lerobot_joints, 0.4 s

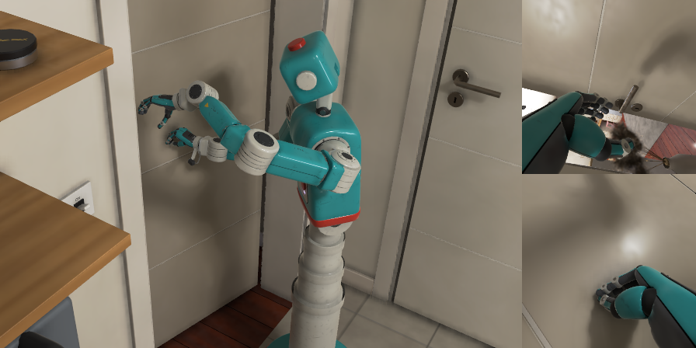R joints 3 29 5 102 128 40 -102, 398 -358 879, 65 -50 -58, 45 -35 82, 0, tips 8 29 81, 15 32 82, 2 31 83, -8 30 79, -18 33 72. L joints 117 8 -83 73 65 -54 26, 460 -83 1126, 52 -7 -85, -60 68 -42, 44, tips 10 -4 82, 14 -58 82, 2 -58 83, -9 -58 81, -18 -58 72. Torso joints 322. Camera 551 1378 1974, -20 -80 -57, -97 22 4
{"right_j1.pos": 2.9, "right_j2.pos": 29.2, "right_j3.pos": 4.7, "right_j4.pos": 101.6, "right_j5.pos": 128.1, "right_j6.pos": 39.7, "right_j7.pos": -102.2, "right_grip.pos": 0, "right_thumb_x.pos": 8.4, "right_thumb_y.pos": 29.3, "right_thumb_z.pos": 80.6, "right_index_x.pos": 14.6, "right_index_y.pos": 31.8, "right_index_z.pos": 82.3, "right_middle_x.pos": 2.1, "right_middle_y.pos": 31.5, "right_middle_z.pos": 82.5, "right_ring_x.pos": -7.8, "right_ring_y.pos": 30.2, "right_ring_z.pos": 79.3, "right_little_x.pos": -18.4, "right_little_y.pos": 33.4, "right_little_z.pos": 71.8, "left_j1.pos": 117.0, "left_j2.pos": 8.4, "left_j3.pos": -83.3, "left_j4.pos": 72.8, "left_j5.pos": 65.2, "left_j6.pos": -54.1, "left_j7.pos": 25.9, "left_grip.pos": 69, "left_thumb_x.pos": 10.1, "left_thumb_y.pos": -4.0, "left_thumb_z.pos": 81.7, "left_index_x.pos": 13.8, "left_index_y.pos": -57.9, "left_index_z.pos": 82.4, "left_middle_x.pos": 2.2, "left_middle_y.pos": -57.7, "left_middle_z.pos": 83.1, "left_ring_x.pos": -8.6, "left_ring_y.pos": -57.9, "left_ring_z.pos": 80.6, "left_little_x.pos": -17.7, "left_little_y.pos": -57.7, "left_little_z.pos": 72.4, "t1.pos": 321.6}

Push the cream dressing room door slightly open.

{"right_j1.pos": 5.8, "right_j2.pos": 29.5, "right_j3.pos": 4.8, "right_j4.pos": 97.3, "right_j5.pos": 127.1, "right_j6.pos": 38.3, "right_j7.pos": -100.8, "right_grip.pos": 0, "right_thumb_x.pos": 8.4, "right_thumb_y.pos": 32.3, "right_thumb_z.pos": 79.9, "right_index_x.pos": 14.1, "right_index_y.pos": 29.8, "right_index_z.pos": 81.5, "right_middle_x.pos": 2.4, "right_middle_y.pos": 30.1, "right_middle_z.pos": 81.7, "right_ring_x.pos": -8.2, "right_ring_y.pos": 32.9, "right_ring_z.pos": 80.5, "right_little_x.pos": -18.2, "right_little_y.pos": 33.7, "right_little_z.pos": 71.6, "left_j1.pos": 117.0, "left_j2.pos": 8.6, "left_j3.pos": -83.3, "left_j4.pos": 73.1, "left_j5.pos": 65.2, "left_j6.pos": -54.1, "left_j7.pos": 26.0, "left_grip.pos": 69, "left_thumb_x.pos": 10.4, "left_thumb_y.pos": -3.6, "left_thumb_z.pos": 81.6, "left_index_x.pos": 13.8, "left_index_y.pos": -58.0, "left_index_z.pos": 82.4, "left_middle_x.pos": 2.2, "left_middle_y.pos": -57.8, "left_middle_z.pos": 83.1, "left_ring_x.pos": -8.4, "left_ring_y.pos": -57.5, "left_ring_z.pos": 80.9, "left_little_x.pos": -18.1, "left_little_y.pos": -58.9, "left_little_z.pos": 72.0, "t1.pos": 321.6}
